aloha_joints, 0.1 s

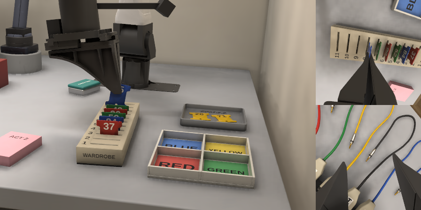R joints -31 -27 141 43 62 96, 319 -318 854, 53 23 -81, 76 -56 34, 75. L joints 10 0 118 58 100 -76, 335 325 814, 8 16 -98, 99 8 9, 1. Camera 949 472 984, -95 -13 -30, -15 99 4
[0.168, 0.008, 2.064, 1.019, 1.739, -1.321, 0.01, -0.546, -0.470, 2.463, 0.755, 1.079, 1.670, 1.00]

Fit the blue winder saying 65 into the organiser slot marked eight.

[0.166, 0.008, 2.073, 1.015, 1.736, -1.326, 0.00, -0.546, -0.470, 2.463, 0.755, 1.079, 1.670, 1.00]
